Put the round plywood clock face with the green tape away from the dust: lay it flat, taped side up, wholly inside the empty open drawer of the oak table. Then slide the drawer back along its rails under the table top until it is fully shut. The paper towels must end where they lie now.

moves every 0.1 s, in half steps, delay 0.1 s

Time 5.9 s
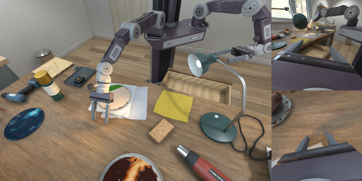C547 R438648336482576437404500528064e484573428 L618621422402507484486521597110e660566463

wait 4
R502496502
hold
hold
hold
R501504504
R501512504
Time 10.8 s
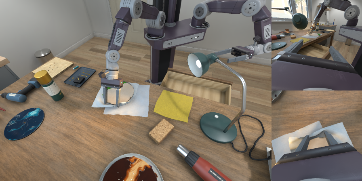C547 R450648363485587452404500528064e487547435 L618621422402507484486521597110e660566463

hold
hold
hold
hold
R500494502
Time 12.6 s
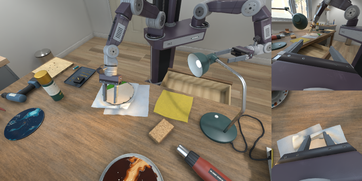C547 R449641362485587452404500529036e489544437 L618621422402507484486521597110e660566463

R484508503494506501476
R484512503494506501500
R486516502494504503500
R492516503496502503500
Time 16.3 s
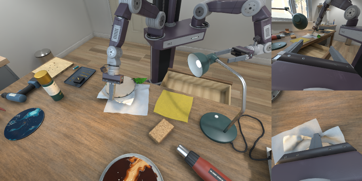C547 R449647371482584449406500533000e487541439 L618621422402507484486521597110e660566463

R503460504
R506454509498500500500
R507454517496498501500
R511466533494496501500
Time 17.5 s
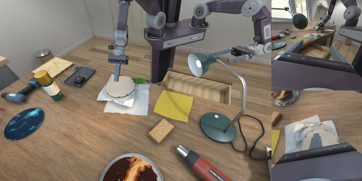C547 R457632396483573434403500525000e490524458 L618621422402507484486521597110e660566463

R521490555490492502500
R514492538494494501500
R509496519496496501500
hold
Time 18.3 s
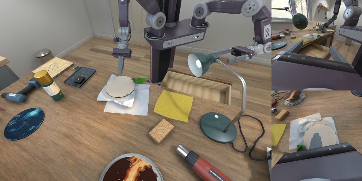C547 R462630408485567427402500520000e487523466 L618621422402507484486521597110e660566463

R500504498500494500500
R499510496500486500500
R499514492498476500500
R499518492498470498500
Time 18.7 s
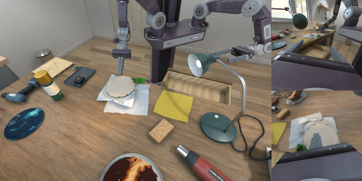C547 R462631408489567427401500515000e485524466 L618621422402507484486521597110e660566463

R496520490498466498500
R498520490496466501500
R499522492496466501500
R499524492498466500500
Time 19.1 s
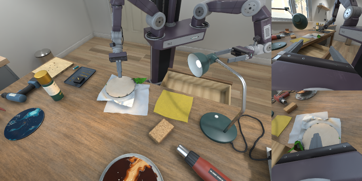C547 R461635405507565425400500491000e477531466 L618621422402507484486521597110e660566463

R499526494498472500500
R499526496498478500500
R500528498500486500500
R500528500500494500500
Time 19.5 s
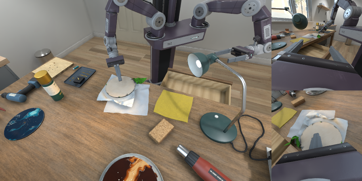C547 R461641404522564427404500471000e470539464 L618621422402507484486521597110e660566463

R502522502
R500514502
R500508502
R500506500
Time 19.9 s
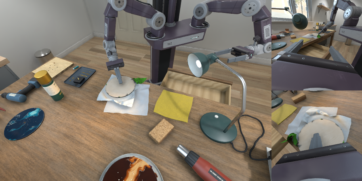C547 R461646403525564428405500468000e467544463 L618621422402507484486521597110e660566463

hold
R502502502
R501504506
R502502510
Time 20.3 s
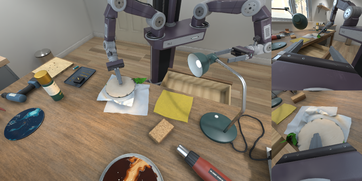C547 R461647403524564427405500468000e467544463 L618621422402507484486521597110e660566463

R505502515
R505502517
R503502520
R503502520
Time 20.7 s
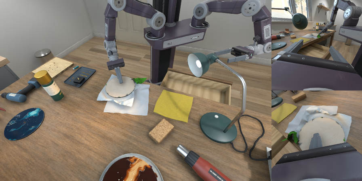C547 R461647406524564427405500468000e467544464 L618621422402507484486521597110e660566463

R505502517
R504502514
R501502508
hold
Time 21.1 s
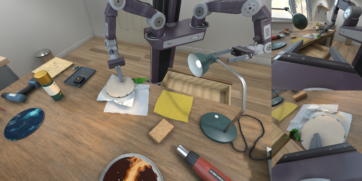C547 R462647409524564427405500468000e466543467 L618621422402507484486521597110e660566463

hold
hold
hold
hold
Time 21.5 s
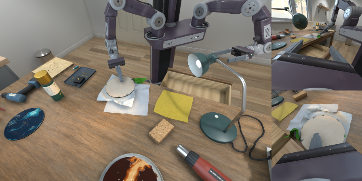C547 R462647410524564427405500468000e466543467 L618621422402507484486521597110e660566463

hold
hold
R500496502e500496500 L500492500e500494500
R500480502e500480500 L500476500e500478500
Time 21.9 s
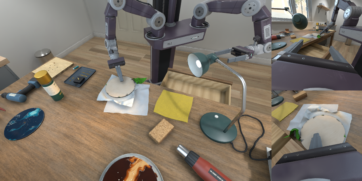C547 R462647410524564427405500468000e466543467 L618621422402507484486521597110e660566463

R500462500e500462500 L500460502e500462500
R500448502e502452500 L500450502e500452500
R502444502e504448501 L500446502e498448500
R502450502e502452502 L500450502e500452500
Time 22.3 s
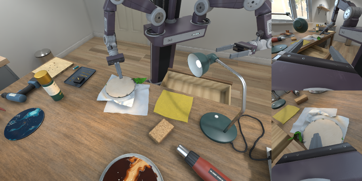C547 R462638410524564427405500468000e466536467 L618612422402507484486521597110e660559463

R502460502e498462498 L502460502e500460500
R500472502e493474497 L502474502e502474498
hold
hold
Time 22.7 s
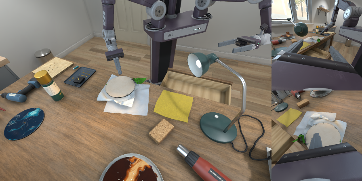C547 R462631410524564428405500468000e466528467 L618605422402507484486521597110e660550463

hold
hold
hold
R501500508497496507540
R502500514494492515540
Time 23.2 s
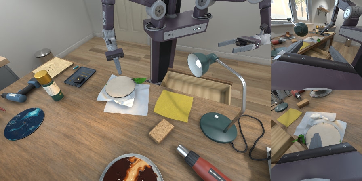C547 R462631410524564428405500468000e466528467 L618605422402507484486521597110e660550463

R503502522494486523540
R504502528493484530540
R505502530489482532540
R507502529489482532540
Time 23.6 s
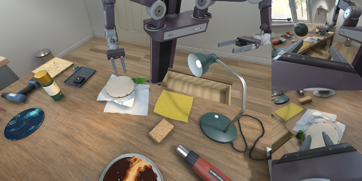C547 R463632414521565426410484460047e466527469 L618605422402507484486521597110e660550463

R507504531491482534532
R505502532491482534500
R507502529491480534500
R507502529491480532500
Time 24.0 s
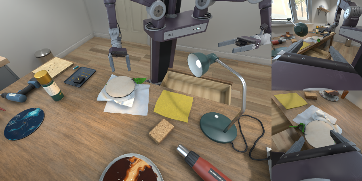C547 R464633420515563424423459451108e464527474 L618605422402507484486521597110e660550463

R505504530489482532500
R507504529489482532500
R506506527491482534500
R506510525491482534500
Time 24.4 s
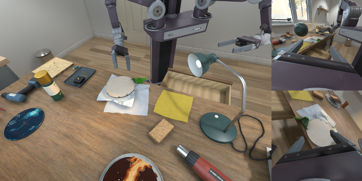C547 R465634426510560421442439446108e462529481 L618605422402507484486521597110e660550463

R503516522491482532500
R505522519491480532500
R504532514491480534500
R502540510491482534500
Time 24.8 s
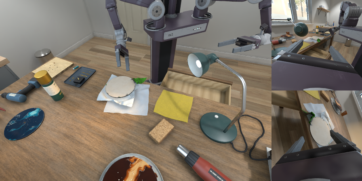C547 R466637431507557418466424445108e459535487 L618605422402507484486521597110e660550463

R500550502491482532500
R497554494491484530500
R494552477492488526500
R490546461495492519500
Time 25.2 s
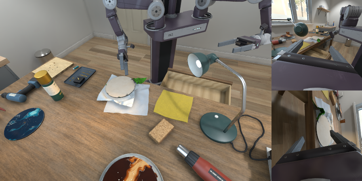C547 R465649430505551414495414449108e453553488 L618605422402507484486521597110e660550463

R488536451500496510500
R486526448
R489522459
R494522477
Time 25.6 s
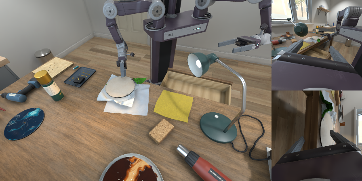C547 R463656421504550414503413450108e453558480 L618605422402507484486521597110e660550463

R496518490500500500500
R498514498 L500498502
R500508502
R500506502
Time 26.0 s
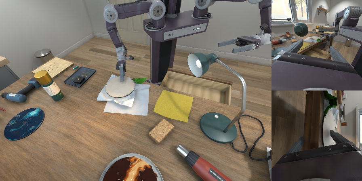C547 R462660418505550414503413450108e453563476 L618605422402507484486521597110e660550463

R500504502
hold
R501502504
R503502508
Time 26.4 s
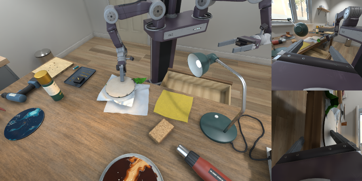C547 R462661418505550413503413450109e453564476 L618605422402507484486521597110e660550463

R504502514
R505502519
R507502521
R507502521
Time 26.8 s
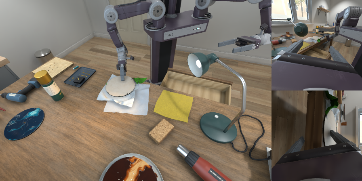C547 R462661420504549413503413451109e453564479 L618605422402507484486521597110e660550463

R505502517
R504502514
R504502510
hold
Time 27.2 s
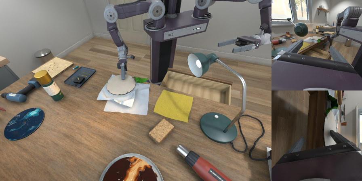C547 R463661423504549413503413451109e452564482 L618605422402507484486521597110e660550463

hold
hold
hold
hold
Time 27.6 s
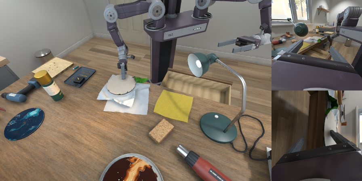C547 R464661424504549413503413451109e452564483 L618605422402507484486521597110e660550463

hold
hold
hold
R503502506
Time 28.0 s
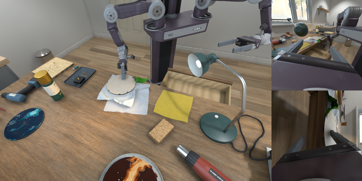C547 R464661424504549413503413451109e452564483 L618605422402507484486521597110e660550463

R504502510
R505502515
R505502519
R507502521
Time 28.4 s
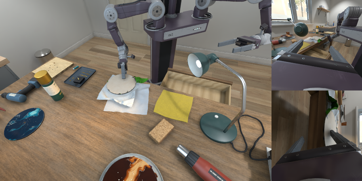C547 R464661425504549413503413451109e452564484 L618605422402507484486521597110e660550463

R508500523
R508502523
R508502523
R505500521
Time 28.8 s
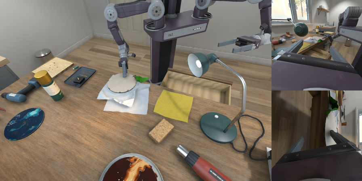C547 R465661430504549413503413451109e452565489 L618605422402507484486521597110e660550463

R505500519
R505502515
R504500512
R503496506
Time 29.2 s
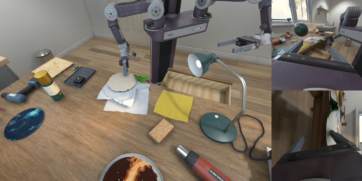C547 R466661433504550413503413450109e453565494 L618605422402507484486521597110e660550463

R502492502
R500484502
R501478504498500500484
R503472504492498499500
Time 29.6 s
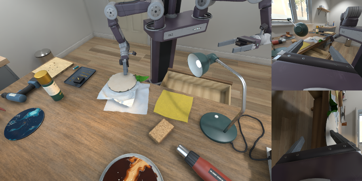C547 R466660434504550414503414450108e453563494 L618605422402507484486521597110e660550463

R502470500484496499468
R500476498475496498500
R500482498469496497484
R502484498467494497500
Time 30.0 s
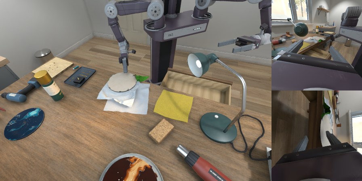C547 R466654434506541409503409459076e453564498 L618605422402507484486521597110e660550463

R502484498469494497484
R502484500469494497500
R502482500469496497500
R502488500475496498500
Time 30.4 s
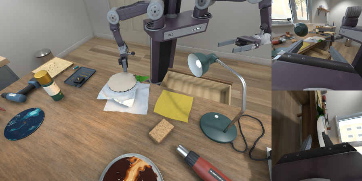C547 R467651434511519402502402481044e454575501 L618605422402507484486521597110e660550463

R502496500482498499500
R502500500490498500500
hold
R500498500
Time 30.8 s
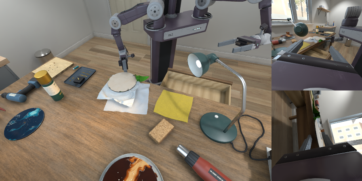C547 R467650434514505401501400495044e456583502 L618605422402507484486521597110e660550463

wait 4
R502500500
hold
hold
hold
R503512495510502500526
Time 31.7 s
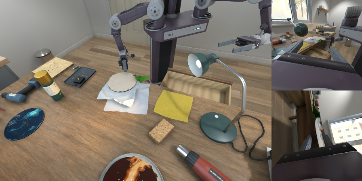C547 R467650434514505401501400495044e456583502 L618605422402507484486521597110e660550463

R507522493521504503500
R505518491527506504500
R498510490527504504500
R492506477516502501500
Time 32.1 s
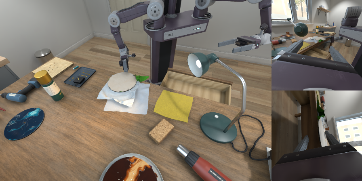C547 R467653432510519402502402481070e455578500 L618605422402507484486521597110e660550463

R488506463
R487506456
R487508458
R491510467
